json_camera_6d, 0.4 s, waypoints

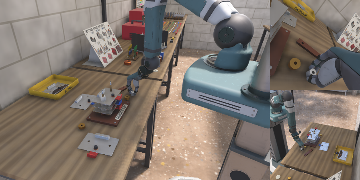R -11 10 1063, -2 87 49, -69 -36 62, 14, tips 15 32 124, 24 60 126, 6 62 125. Base. Camera 552, 2 -87 -49
{"arm": {"position": [-0.011, 0.010, 1.063], "rotation": [-0.721, 0.325, -0.612, -0.693, -0.363, 0.623], "gripper": 0.014, "thumb": [0.015, 0.032, 0.124], "index": [0.024, 0.060, 0.126], "middle": [0.006, 0.062, 0.125]}, "base": [0.000, 0.000, 0.000]}

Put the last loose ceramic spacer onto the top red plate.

{"arm": {"position": [-0.011, -0.004, 1.055], "rotation": [-0.720, 0.324, -0.614, -0.693, -0.363, 0.622], "gripper": 0.001, "thumb": [0.017, 0.049, 0.118], "index": [0.022, 0.051, 0.123], "middle": [0.005, 0.054, 0.122]}, "base": [-0.001, 0.000, 0.000]}
